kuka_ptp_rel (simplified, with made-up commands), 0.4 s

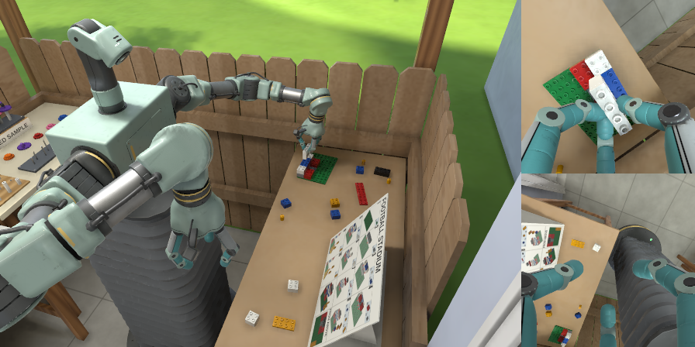R joints 128 54 -99 116 -104 124 29, 383 -280 478, -1 1 -100, -98 17 1, 60, tips 0 -38 146, 33 19 147, -33 19 146. L joints 39 65 -41 73 -148 115 134, 407 565 131, -16 3 -99, -98 13 16, 9, tips 0 18 146, 6 -7 141, -6 -8 142. Torso joints 483. Base. Camera 633 -642 1014, -27 72 -64, 95 31 -5

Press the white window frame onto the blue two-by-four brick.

R: PTP_REL {A1 0.33, A2 2.08, A3 -0.83, A4 -0.04, A5 -0.60, A6 0.21, A7 -2.17}
R: GRIP(60.1)
L: PTP_REL {A1 0.03, A2 0.50, A3 -0.22, A4 3.02, A5 -0.65, A6 1.21, A7 1.97}
L: GRIP(0.2)
SET_base({forward 0.0, left 3.4, turn_left 0.05})
